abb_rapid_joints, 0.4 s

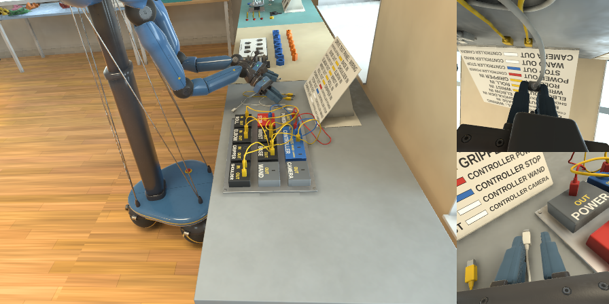R joints -23 11 84 -54 -71 -110, 616 -168 67, 65 -55 -52, -64 -77 1, 25. L joints -14 6 88 35 -28 137, 643 18 91, 82 -47 -33, 52 85 9, 15. Torso joints 697. Base. Camera 278 -1522 807, 4 80 -60, 99 -12 -9
T_ROB_R: MoveAbsJ [-23.5,11.0,84.2,-54.0,-70.5,-109.8], vmax, fine, tool0;
T_ROB_R: g_MoveTo 24.7;
T_ROB_L: MoveAbsJ [-13.7,5.5,87.8,34.6,-27.6,137.5], vmax, fine, tool0;
T_ROB_L: g_MoveTo 14.7;
Set_torso [696.8];
Set_base [0.0,0.0,0.0];

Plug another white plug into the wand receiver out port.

T_ROB_R: MoveAbsJ [-26.6,13.4,77.0,-58.1,-71.2,-101.8], vmax, fine, tool0;
T_ROB_L: MoveAbsJ [-13.7,5.6,87.7,34.6,-27.7,137.5], vmax, fine, tool0;
T_ROB_L: g_MoveTo 0.0;
Set_base [0.0,0.2,0.0];
